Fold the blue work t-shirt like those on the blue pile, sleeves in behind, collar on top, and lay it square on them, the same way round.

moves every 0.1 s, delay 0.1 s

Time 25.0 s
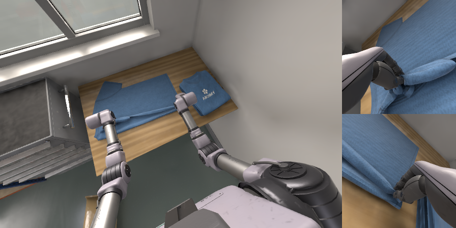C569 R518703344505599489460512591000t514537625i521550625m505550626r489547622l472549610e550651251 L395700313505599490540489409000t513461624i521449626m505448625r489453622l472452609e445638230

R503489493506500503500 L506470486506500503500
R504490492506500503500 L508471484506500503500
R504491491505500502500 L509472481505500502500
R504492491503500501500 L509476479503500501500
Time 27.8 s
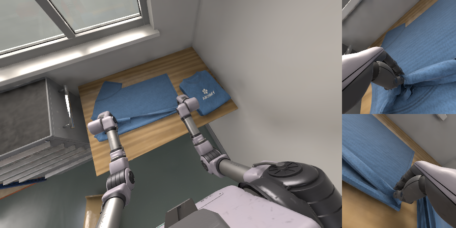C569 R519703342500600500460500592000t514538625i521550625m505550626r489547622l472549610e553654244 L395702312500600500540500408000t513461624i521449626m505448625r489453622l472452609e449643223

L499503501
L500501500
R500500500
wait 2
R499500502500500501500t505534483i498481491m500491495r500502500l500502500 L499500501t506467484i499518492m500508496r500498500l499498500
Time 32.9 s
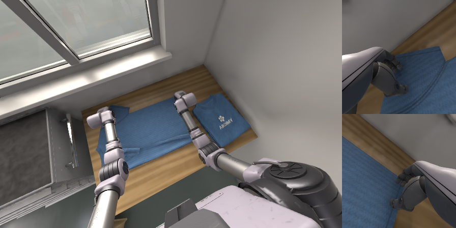C569 R515703351500600501460499592044t515517624i523576626m505576625r487577621l466577609e551651249 L392702320500600500540500408044t515483625i523424625m505424625r487423622l466423610e445635230

B536498500
B524498500
B510499500
hold
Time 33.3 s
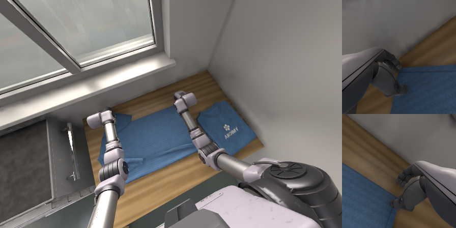C568 R515703351500600501460499592044t515517624i523576626m505576625r487577621l466577609e550651251 L391702321500600500540500408044t515483625i523424625m505424625r487423622l466423610e444635232

hold
hold
hold
hold
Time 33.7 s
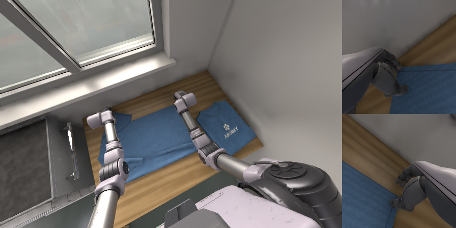C569 R515703350500600501460499592044t515517624i523576626m505576625r487577621l466577609e550651252 L392702320500600500540500408044t515483625i523424625m505424625r487423622l466423610e444635233

hold
R501501498t500501500i500498500m500499500r500499500 L500501501t500499500i500501500r500501500l500499500
R502501496t500505500i499494500m500496500r500496500l501496500 L501502502t500495500i500504500m500504500r500504500l501503500
R504502493m500495500r500495500 L502502503i500505500r500505500
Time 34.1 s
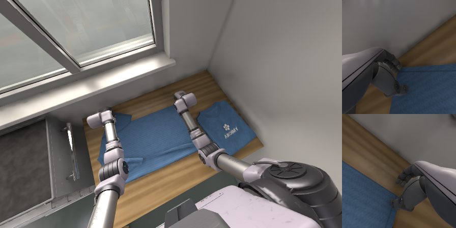C569 R515703350500600501460499592043t515518624i523575626m505576625r487576621l466577609e550651251 L392703321500600500540500408043t515482625i523424625m505424625r487424622l466423610e444635233

R505503491t500505500i499494499m500495500r500495500l501496500 L502503503t500495500i500505500m500504501r500505500
R505503490t500504500m500496500r500496500l501496500 L501503504t500495500i500504500m500504501r500505500l501503500
R504503490i500497500m500499500r500497500l501496500 L501504505t500497499i500502500m500501500l501504500
R503502492t501513497i499492499m500497499 L501503504t501486496i499508498m500504498l501504500
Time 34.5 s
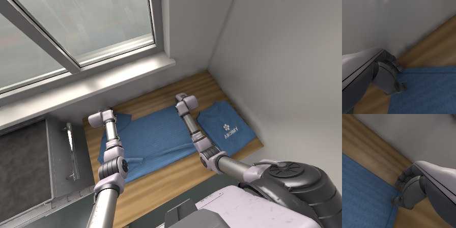C569 R517704346500600501460499592030t516524624i522568625m505570625r487570621l467571609e552653248 L392704322500600500540500408031t515476625i522430625m505429626r487430622l467427610e443634235

R503502494t499501500i500500501m500499500 L501502502t500499500i500501500m500501500l500501500
Rt500507498i500497499m500497499 L501501501t500491498i500504499m500504499l500501500
Rt499495501i500504500m500500501 Lt499506502i500497501m500500501
hold
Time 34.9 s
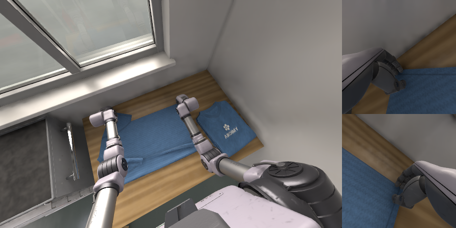C569 R518705344500600501460499592021t515531623i522565625m505567624r487569621l467570609e553653245 L393705323500600500540500408019t516468623i522435624m505432625r487431622l467430610e443632236

hold
R500501500
R500502500 L500501500
R500503500 L500503500
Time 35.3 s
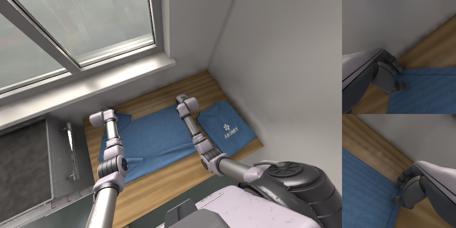C569 R518705344500600501460499592027t515526624i522568625m505568626r487569621l467570609e553653245 L393705323500600500540500408027t515474625i522432625m505432625r487431622l467430610e443632236

R500503500 L500503500
R500503500 L500504500
R500503500 L499503500
R500503500 L499503500
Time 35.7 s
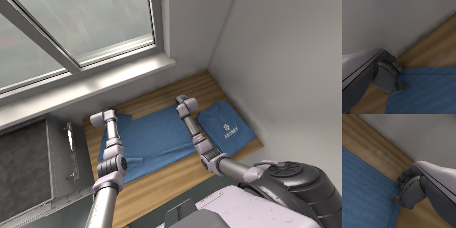C569 R518706344500600501460499592027t515526624i522568625m505568626r487569621l467570609e553653245 L393706323500600500540500408028t515474625i522432625m505432625r487431622l467430610e443632237

R500503500 L500504499
R500504500
Rm500501500
Li500498501
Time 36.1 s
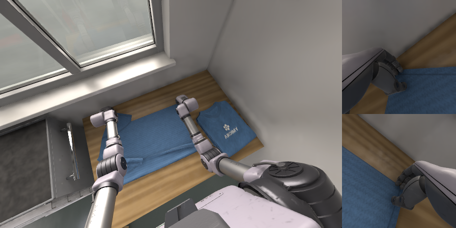C568 R518707344500600501460499592028t515525624i522568625m505567625r487569621l467570609e553653245 L393707324500600500540500408028t515475625i522433625m505432625r487431622l467430610e443631237

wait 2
Rt501501501m500502500 Li500497500
Rt501503500m500499500r500498500l501497500 Lt501498499
R501503498t501508499i500497500m500498500r501494500l501494500 Lm500499500
Rt501511497i500495499m500496499 Li500497501
Rt501508498i500496499r500495500 Lt500499500
Rt500503500i500499500m500499500l500498500
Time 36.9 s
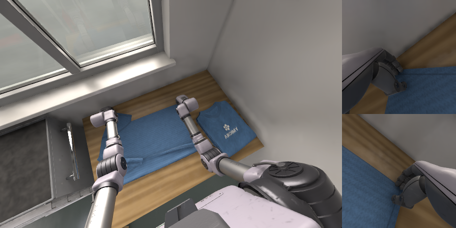C569 R518707344500600500460500592021t515530623i522565625m505566625r488564621l468564610e553653245 L393707324500600500540500408027t515474624i522432625m505432625r487431622l467430610e443631237

Rt500498501
R500502499t500499501r500499500 Li500498500r500501500l500501500
Rt501510497i500494498m500496499r500498500l500498500 L501503497t500497500i500503500m500504500r500504500l501505500
R501503497t502523491i499487496m500493498 L502503496t500496500i500504500r500505500l501506500
R502503496t503531486i499483494m500490497 L502504496m500505500r500505500l501506500
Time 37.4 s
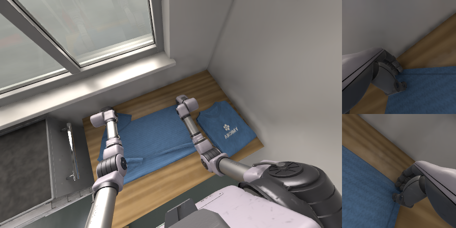C568 R518707344500600501460499592015t516533623i522563624m505564624r488561621l469562609e553653245 L393706323500600500540500408027t515474624i522433625m505432625r487433622l467432610e443632237

R502502497r500498500l500498500 L502504495t500496500i500505500m500505500r500505500l501507499
R501503497i499486495m500494498r500498500l501497500 L503504495t500496500i500504500m500505500r500505500l501507500
R502503496t503521489i499485495m500493498r500497500 L503504494i500504500m500505500r500505500l501506500
R502504495t503522489i499484495r500497500l501497500 L503504494t500496500i500505500m500505500r500505500l501505500
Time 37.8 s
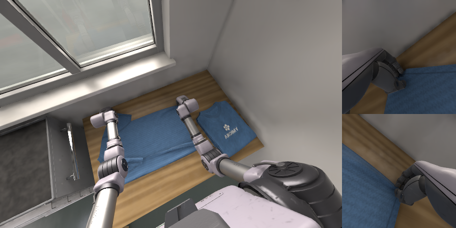C568 R518707344500600501460499592000t516545620i522559623m505558623r488559621l469560609e553653244 L393706323500600500540500408016t515470624i522438625m505439625r488439622l469440609e443633235

R502504495m500493498r500497500 L503505494t500496500m500505500r500505500l501506500
R502505495t503523487i499482493m500492497r500497500l501497500 L503505494499500500500t500496500i500505500m500505500r500505500l501506500
R502505494t503524487m500491497 L503505494t500496500i500505500m500505500r500505500l501506500
Rr500498500 Lt500496500i500505500m500505500r500505500
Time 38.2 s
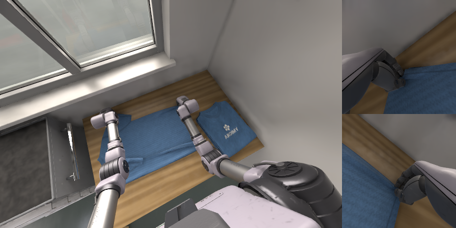C568 R519707343499600502460498592000t516545620i522559624m505557624r489555621l470556610e554654243 L393707321500600501540501408006t515465624i521443625m505445625r489446622l471447610e444635234

R502504495t504524487i498481493 L502505495t500495500i499505500m500505500r500505500
Rl500499500 Lt500495500i499506500m500505500r500504500
R502505496t504525486m500491496r500499500 Lt500494500i499506499m500505500r500503500
Rt504526486i498481492m500491496l500499500 Lt500493499
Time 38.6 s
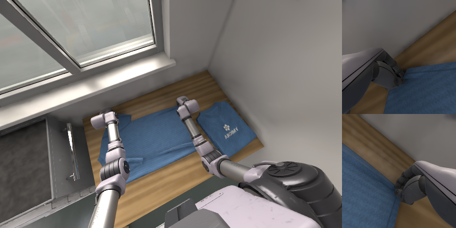C568 R519707342499600502460498592000t515544621i521558625m505556624r489553621l470555610e554654243 L394706321500600500540500408000t515462625i521448626m505450626r489452622l472451610e445635233

Rr500499500l500499500 Lt501492498i500506498m500502499
Rr500499500 Lt502477491i499514494m500506496
Ri498480492m500490496r500499500l500499500 Lt505465482i498521490m500510494
Rr500499500 Lt506460478i498525488m500510494
hold
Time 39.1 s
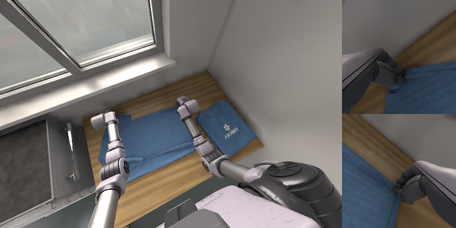C568 R519707342499600502460498592000t515545621i521558625m505556624r489552622l471553610e554654243 L394706321500600500540500408000t514460625i521449626m505454625r489453622l472451610e445635233

Rt504527485i498480491r500499500l500499500 Lt507463479
Rm500490496
hold
R501503497498500499500 L501502497
R500500500497500498500 L501498499
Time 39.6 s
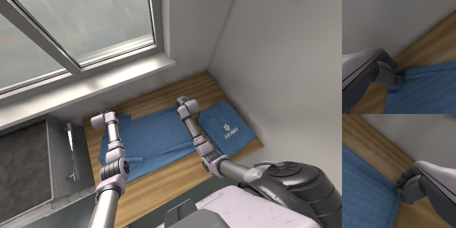C568 R519707342499600501460498592000t515544621i521558625m505555625r489551622l471552610e554654243 L394707321500600500540500408000t513458624i521449626m505454625r489453622l472451610e445635233

R499498501 L500493501
R499495501i498479491m500490495 L500487501
R500493500t504528485r500499500 L501482499
R501492499 L503479496
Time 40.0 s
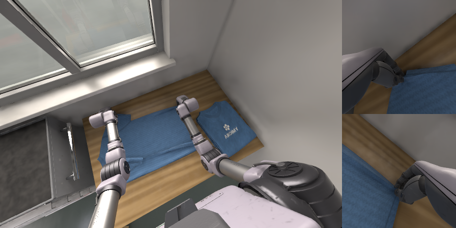C569 R519705343501600499460501592000t515544621i521558625m505555625r489551622l471552610e553653244 L394702321500600500540500408000t513458624i521449626m505454625r489453622l472451610e445636233

R501491497l500499500 L503474493
R501489496m500489495 L504472490
R502489495t505528484 L506472487
R503489494r500499500 L508473484
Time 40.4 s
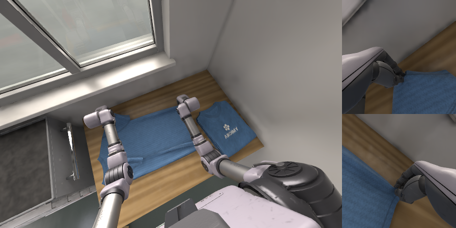C569 R519701341501600499460501592000t515545622i521558626m505555625r489550622l471551610e553654243 L395691318500600500540500408000t513458624i521449626m505454625r489453622l472451610e448640228

R504489493 L509473482
R504490491499500500500i498478490 L509474479
R504491490 L510476476
R504491490 L511479474
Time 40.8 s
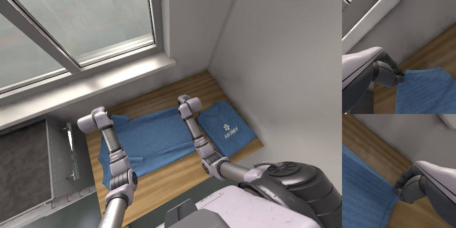C569 R521696338501600498460502592000t515545622i521558626m505555625r489549622l471551610e554654240 L399679309500600500540500409000t513458624i521449626m505454625r489453622l472451610e452644222

R505492490 L512481472
R505493489 L513483470
R505494488 L513486470
R506495487 L514488469
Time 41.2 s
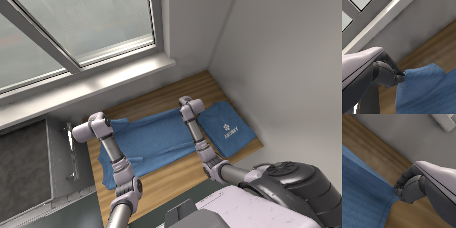C569 R523693333501600498460502592000t515545622i521558626m505555625r489549622l471551610e555655236 L405671297500600500540500409000t513458624i521449626m505454625r489453622l472451610e457649214

R506496487 L515490467
R506497486 L515493466
R506498487 L515496466
R506499487 L515498466
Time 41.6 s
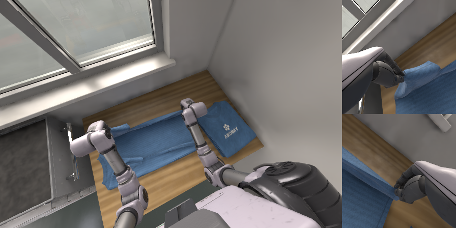C569 R525691327501600498460502592000t515545622i521558626m505555625r489549622l471551610e556655231 L411667282500600500540500408000t513458624i521449626m505454625r489453622l472451610e464653204

R506499487 L515501466
R506501486 L514504466
R506502487 L514507467
R505503488 L513508471
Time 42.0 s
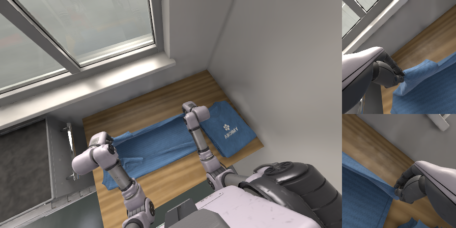C569 R528691322501600498460502592000t515545622i521558626m505555625r489549622l471551610e558655225 L417668267500600500540500408000t513458624i521449626m505454625r489453622l472451610e471655192

R504502491 L510508477
R503502493 L508508481
R502502495 L506506486
R502502497 L504504492
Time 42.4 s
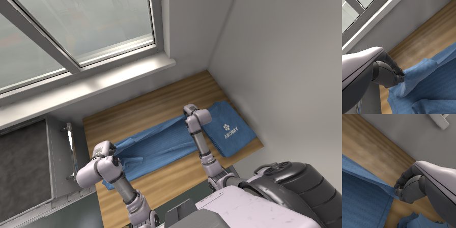C569 R530692318501600498460502592000t515545622i521558626m505555625r489549622l471551610e560655220 L422671258500600500540500408000t513458624i521449626m505454625r489453622l472451610e478655180

R501501499 L502503496
hold
hold
hold
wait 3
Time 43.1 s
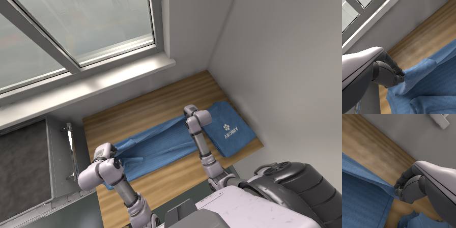C569 R530693317501600498460502592000t515545622i521558626m505555625r489549622l471551610e560655219 L423672256500600500540500408000t513458624i521449626m505454625r489453622l472451610e479654177

R500500499501500500500 L500501499
R501501498502500501500 L501504496
R502503496 L503508492
R502505496 L505512490
R502506496 L505515489
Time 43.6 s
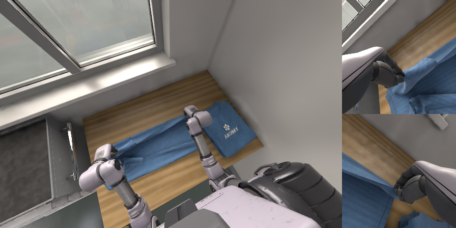C569 R530693316500600500460500592000t515545622i521558626m505555625r489549622l471551610e561655217 L423674254500600500540500408000t513458624i521449626m505454625r489453622l472451610e480654175

R502507495 L505518487
R503508494 L505520486
R503508494 L505521487
R502508496 L505523488
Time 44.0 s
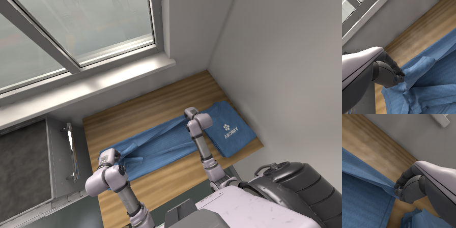C569 R531696314500600500460500592000t515545622i521558626m505555625r489549622l471551610e562654215 L425681249500600500540500408000t513458624i521449626m505454625r489453622l472451610e483652166

R501509496 L505524489
R502510495 L504524489
R502510495 L504525490
R502509496 L504524491
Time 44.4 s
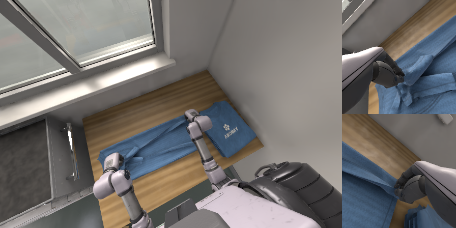C569 R532700312500600500460500592000t515545622i521558626m505555625r489549622l471551610e563654213 L427691244500600500540500408000t513458624i521449626m505454625r489453622l472451610e485650158

R501507498 L503521493
R501506499 L502515495
R500504499 L501509498
L500504499
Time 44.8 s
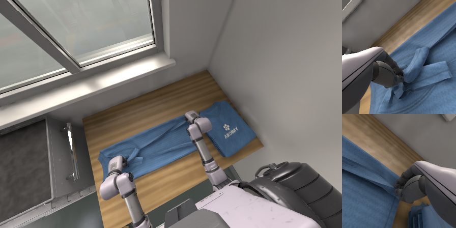C569 R533703311500600500460500592000t515545622i521558626m505555625r489549622l471551610e564654212 L429700241500600500540500408000t513458624i521449626m505454625r489453622l472451610e486648154

hold
hold
hold
hold
hold
